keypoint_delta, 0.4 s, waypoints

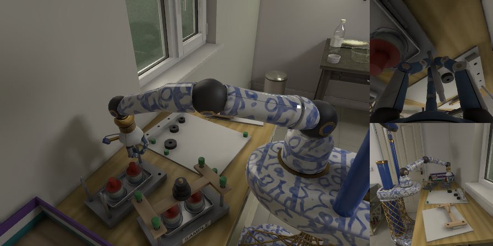R -224 654 730, 4 98 18, 22 -19 96, 10, tips 0 -9 147, 12 7 147, -13 8 147. Base. Camera 744, -3 58 82, 100 5 0

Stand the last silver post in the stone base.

R499468500496505477507496522t500484500i511506500m489506500 B500500500
